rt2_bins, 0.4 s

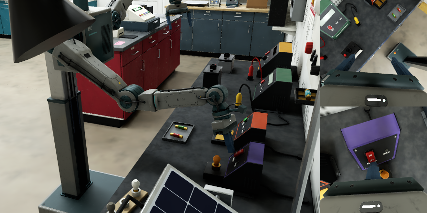R 853 -342 969, 36 -22 -91, -28 -95 12, 0. L 443 388 1263, 32 -30 -90, -79 -61 -8, 110. Camera 940 -1378 1611, -30 86 -42, 94 33 0

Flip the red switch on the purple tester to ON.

0 128 128 128 128 128 128 255 128 128 128 128 128 128 0
